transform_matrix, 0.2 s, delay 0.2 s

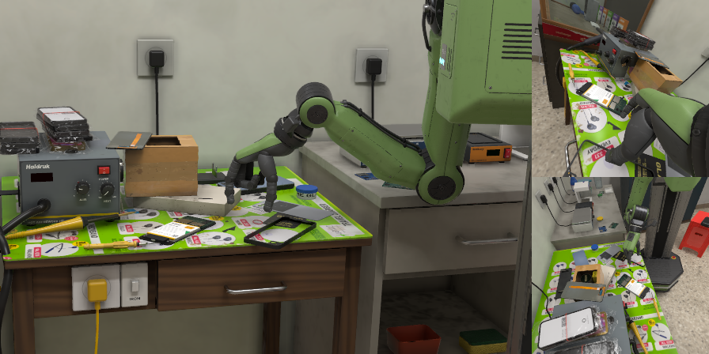R 423 -236 63, 9 13 -99, 84 -54 1, 44, tips 15 6 125, 15 87 125, 6 43 74, -10 40 66. Camera 461 1363 527, -4 -97 -25, -100 3 3
matrix: 0.531 0.843 0.091 0.423 0.832 -0.538 0.133 -0.236 0.161 0.005 -0.987 0.063; gripper: 0.044; thumb: 0.015 0.006 0.125; index: 0.015 0.087 0.125; middle: 0.006 0.043 0.074; ring: -0.010 0.040 0.066

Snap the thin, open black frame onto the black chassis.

matrix: 0.511 0.857 0.071 0.362 0.848 -0.516 0.119 -0.236 0.138 -0.001 -0.990 0.052; thumb: 0.015 0.006 0.124; middle: 0.006 0.043 0.075
